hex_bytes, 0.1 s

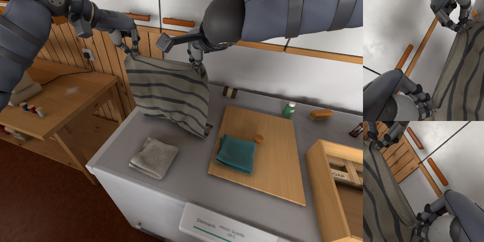R 50 223 464, 10 92 37, -26 -33 91, 0, tips 16 41 125, 25 51 125, 6 48 126, -10 43 56, -22 42 51. L -149 215 524, 10 92 37, -81 29 -50, 0, tips 14 -38 125, 24 -49 125, 6 -49 126, -10 -43 56, -22 -42 51. Base. Head 0 45. Camera 542, 2 71 71, 100 -2 0

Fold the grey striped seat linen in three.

86D72A842800800800FFF80080080080080080080080080080080080080080080089C8AD83A800800800FF8800800800800800800800800800800800800800800800800800800800800
